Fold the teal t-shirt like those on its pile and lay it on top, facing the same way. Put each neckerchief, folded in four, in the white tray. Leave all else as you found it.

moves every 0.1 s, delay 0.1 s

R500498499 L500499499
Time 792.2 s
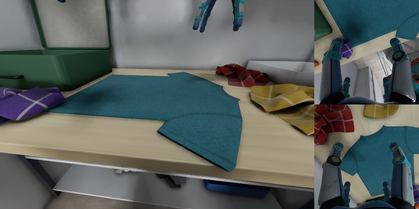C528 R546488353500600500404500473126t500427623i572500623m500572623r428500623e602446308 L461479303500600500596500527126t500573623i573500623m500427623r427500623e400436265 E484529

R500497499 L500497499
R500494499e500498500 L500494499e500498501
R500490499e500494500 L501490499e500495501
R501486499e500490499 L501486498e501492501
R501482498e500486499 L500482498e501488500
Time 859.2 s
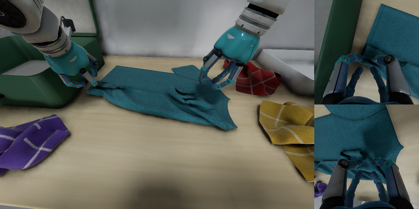C545 R538543318475596508536517408032t500478623i523500623m500523623r477500623e619479291 L448547327494589546563468571030t500522623i522500623m500478623r479500623e387481274 E492545

R501499499502495503500 L500498499504498500500
R501499499501495502500 L500498498505498500500
R501499499501496502500 L499499498505498500500
R502499500502496502500 L500499498504498500500
R502499500502496502500 L500499498504499501500
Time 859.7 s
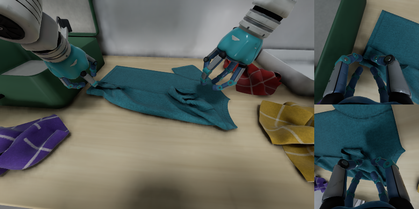C545 R539544318470595508543521412032t500478623i523500623m500523623r477500623e622479288 L447547327491585553561462570030t500522623i522500623m500478623r479500623e386483273 E492545

L500499499503499501500
R500499499500498501500 L500499499502499500500
R500499499
hold
hold
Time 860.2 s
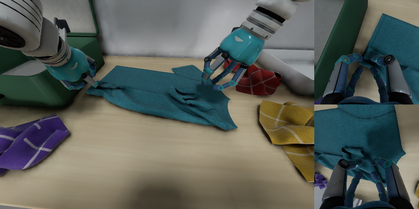C545 R539544318467594508546524415032t500478623i523500623m500523623r477500623e623479287 L447547326490582556559459569030t500522623i522500623m500478623r479500623e386485273 E492545

R499501500501500501500 L499500499
R499503500501499502500 L499502500
R499505500501498503500 L499504500
R498506501501498504500 L500505501
R497507502501498505500 L500506502
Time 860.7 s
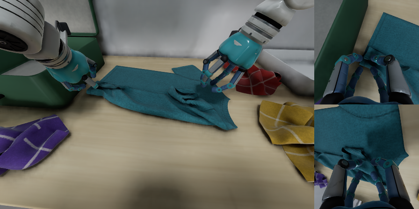C545 R538546318463593509547527416032t500478623i523500623m500523623r477500623e623480287 L447549327490582556559459569030t500522623i522500623m500478623r479500623e386485272 E492545

R496508502501497506500 L499506502
R495508502501497506500 L499506502
R495508501501497506500 L499506503e502501501
R495508501502498505500 L499505503e502500502
R495508500501498504500 L499504504
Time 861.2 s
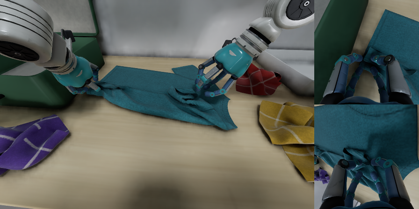C545 R536551320453588508548533419032t500478623i523500623m500523623r477500623e624484285 L446553328490582556559460569030t500522623i522500623m500478623r479500623e387487272 E492545

R494507500 L499505505
R493506501 L499504506
R493506500 L499503505
R494505500 L499503505
R495503500 L499502504
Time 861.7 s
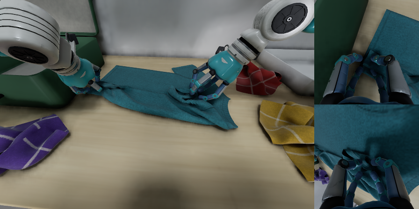C545 R532555320451587508548535420032t500478623i523500623m500523623r477500623e622488286 L446555332490582556559460569030t500522623i522500623m500478623r479500623e389488273 E492545

R496502500 L500500503
L500499501
hold
Lr499500501
hold
Rt500504500i496500500m500496500r505500500 Lt500496500i496500500m500504500r503500501
Rt500505500i495500500m500495500r506500500 Lt500495500i495500500m500505500r505500500
Rt500505500i495500500m500495500 Lt500495500i495500500r505500500
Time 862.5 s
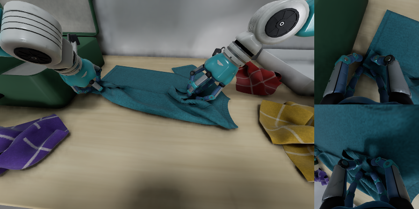C545 R531556320451587508548535420030t500478623i522500623m500522623r478500623e620490286 L446556333490582556559459569028t500521623i521500623m500479623r480500623e389488273 E492545

Rt500505500i495500500m500495500r506500500 L500499500t500495500i495500500m500505500r506500500
Rt500505500i495500500m500495500r506500500 Lt500495500i495500500m500505500r505500500
Rt500505500i495500500m500495500r506500500 Lt500495500i495500500m500505500r506500500
Rt500505500i494500500m500494500r506500500 Lt500495500i494500500m500505500r506500500
Rt500505500i494500500m500494500r506500500 Lt500495500i494500500m500505500r506500500
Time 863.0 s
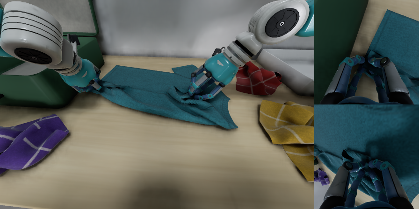C545 R531556320451587508548535420015t500487623i515500623m500515623r487500624e620490286 L446556333490582556559459569013t500513623i514500624m500486623r487500624e389488273 E492545

Rt500505500i494500500m500494500r507500499 Lt500495500i494500500m500505500r506500500
Rt500505500i494500499m500494499r507500499 Lt500494499i494500499m500506500r507500499
Rt500506499i493500499m500493499r508500500 Lt500493499i493500499m500506499r510500500
Rt500507499i492500499m500492499r510500500 Lt500497498i491500501m500508499r508500500
Rt500503498i490500500m500490500r507500499 Li490500500m500509501r505500497
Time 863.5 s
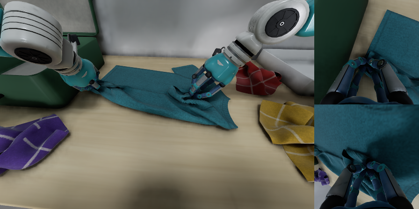C545 R531556320451587508548535420006t500491625i510500625m500510625r491500626e620490286 L446556333490582556559459569006t500510625i509500625m500491625r490500626e389488273 E492545

Rt500509496i487500494m500484496r514500494 Li489500498m500510500
Rt500521487i471500479m500471479r533500481 Lt500490495i484500491m500515493r517500492
Rt500529478i460500462m500460461r546500464 Lt500481489i471500478m500526477r533500480
Rt500531475i458500457m500459455r549500457 Lt500472480i460500461m500537460r544500464
Ri459500459m500460457r548500456 Lt500470477i457500457m500538457r546500457
